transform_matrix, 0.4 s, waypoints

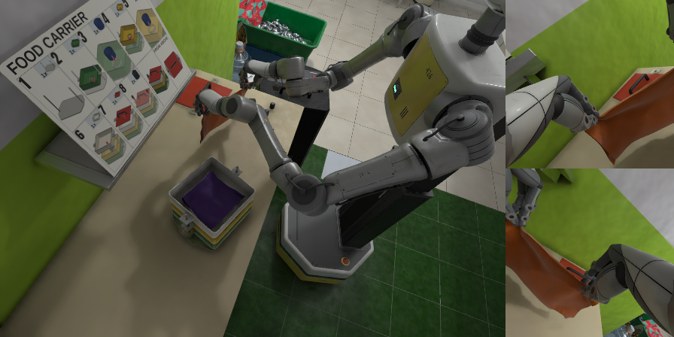R 609 -234 999, 31 -13 -94, 88 -35 34, 0, tips 17 39 134, 25 53 135, 7 54 136, -11 51 131. L 739 -62 999, 28 -21 -94, -75 57 -34, 0, tips 17 -42 134, 25 -50 134, 6 -53 136, -11 -51 132. Base. Camera 612 706 1817, -7 -55 -83, -99 -8 14
right matrix: 0.370 0.875 0.312 0.609 0.929 -0.348 -0.128 -0.234 -0.003 0.337 -0.942 0.999; gripper: 0.000; thumb: 0.017 0.039 0.134; index: 0.025 0.053 0.135; middle: 0.007 0.054 0.136; ring: -0.011 0.051 0.131
left matrix: -0.601 -0.750 0.275 0.739 -0.799 0.565 -0.205 -0.062 -0.002 -0.343 -0.939 0.999; gripper: 0.000; thumb: 0.017 -0.042 0.134; index: 0.025 -0.050 0.134; middle: 0.006 -0.053 0.136; ring: -0.011 -0.051 0.132
base: 0.000 0.000 0.000

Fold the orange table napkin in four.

right matrix: 0.369 0.875 0.313 0.565 0.929 -0.347 -0.126 -0.201 -0.001 0.338 -0.941 0.962; thumb: 0.018 0.056 0.128; index: 0.023 0.045 0.131; middle: 0.006 0.047 0.133; ring: -0.011 0.052 0.131
left matrix: -0.601 -0.750 0.276 0.696 -0.799 0.565 -0.206 -0.030 -0.002 -0.344 -0.939 0.962; thumb: 0.019 -0.059 0.127; index: 0.022 -0.042 0.131; middle: 0.006 -0.046 0.133; ring: -0.011 -0.052 0.132
